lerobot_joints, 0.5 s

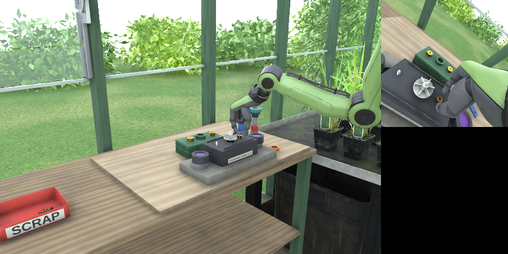R joints 6 17 106 -79 29, 509 -286 127, 0 0 -100, 90 -43 0, 12, tips 15 27 124, 15 66 125, 7 43 74, -10 40 66. Torso joints 840. Base. Camera 224 755 486, 40 -87 -31, -91 -41 -2
{"j1.pos": 6.3, "j2.pos": 17.1, "j3.pos": 106.3, "j4.pos": -79.4, "j5.pos": 28.9, "grip.pos": 13, "thumb_x.pos": 15.3, "thumb_y.pos": 27.2, "thumb_z.pos": 124.0, "index_x.pos": 15.1, "index_y.pos": 66.1, "index_z.pos": 125.0, "middle_x.pos": 6.7, "middle_y.pos": 43.3, "middle_z.pos": 74.3, "ring_x.pos": -9.8, "ring_y.pos": 40.3, "ring_z.pos": 66.1, "t1.pos": 840.0, "forward.pos": 0.0, "left.pos": 0.0, "turn_left.pos": 0.0}

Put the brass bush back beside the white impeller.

{"j1.pos": 5.5, "j2.pos": 16.7, "j3.pos": 104.0, "j4.pos": -76.1, "j5.pos": 28.3, "grip.pos": 4, "thumb_x.pos": 15.3, "thumb_y.pos": 33.5, "thumb_z.pos": 124.0, "index_x.pos": 16.2, "index_y.pos": 59.3, "index_z.pos": 125.1, "middle_x.pos": 6.6, "middle_y.pos": 43.3, "middle_z.pos": 74.4, "ring_x.pos": -9.8, "ring_y.pos": 40.2, "ring_z.pos": 66.6, "t1.pos": 840.0, "forward.pos": 0.0, "left.pos": 0.0, "turn_left.pos": 0.0}
